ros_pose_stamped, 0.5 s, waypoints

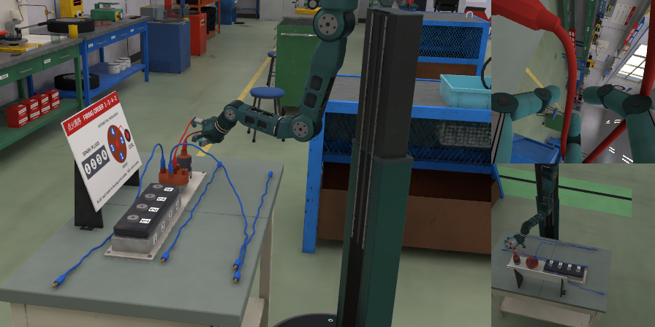R 422 -416 1026, 33 -92 -22, -22 -30 93, 29, tips 0 -24 152, 18 11 152, -21 12 153. Base. Camera 803 1682 1659, -25 -91 -34, -97 25 3
pose: {position: {x: 0.4224, y: -0.4160, z: 1.0256}, orientation: {x: 0.780, y: 0.013, z: 0.202, w: 0.592}}
gripper: {position: 0.0295}
thumb: {thumb_x: 0.0000, thumb_y: -0.0242, thumb_z: 0.1521}
index: {index_x: 0.0182, index_y: 0.0105, index_z: 0.1519}
middle: {middle_x: -0.0206, middle_y: 0.0119, middle_z: 0.1526}
base: {forward: 0.0000, left: 0.0000, turn_left: 0.000}

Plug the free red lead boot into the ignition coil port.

pose: {position: {x: 0.4063, y: -0.3949, z: 1.0354}, orientation: {x: 0.783, y: 0.006, z: 0.208, w: 0.587}}
gripper: {position: 0.0613}
thumb: {thumb_x: 0.0000, thumb_y: -0.0236, thumb_z: 0.1521}
index: {index_x: 0.0333, index_y: 0.0194, index_z: 0.1540}
middle: {middle_x: -0.0474, middle_y: 0.0272, middle_z: 0.1544}
